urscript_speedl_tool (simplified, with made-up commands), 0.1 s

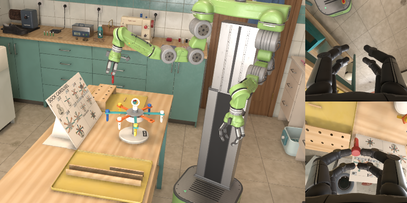R -215 675 1785, -25 97 -2, 10 1 -99, 17, tips 19 -16 131, 18 16 131, -18 10 128, -18 -10 128. L 438 808 1323, 0 100 0, 69 0 -72, 35, tips 18 26 147, 18 -25 147, -18 -26 147, -18 26 147. Base. Camera 1809, 3 43 90, 100 -7 0

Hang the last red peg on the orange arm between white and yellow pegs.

right: speedl(in_tool([0.164, 0.193, -0.027, 0.00, 0.00, 0.00]), a=5)
right: rq_move(250)
right: set_thumb([0.000, 0.000, 0.000])
right: set_index([0.000, 0.011, 0.001])
right: set_middle([0.000, 0.000, 0.000])
right: set_ring([0.000, 0.000, 0.000])
left: speedl(in_tool([0.000, 0.000, 0.000, 0.00, 0.00, 0.00]), a=5)
left: rq_move(185)
left: set_thumb([0.000, 0.000, 0.000])
left: set_index([0.000, 0.000, 0.000])
left: set_middle([0.000, 0.000, 0.000])
left: set_ring([0.000, 0.000, 0.000])
set_base([0.000, 0.000, 0.00])
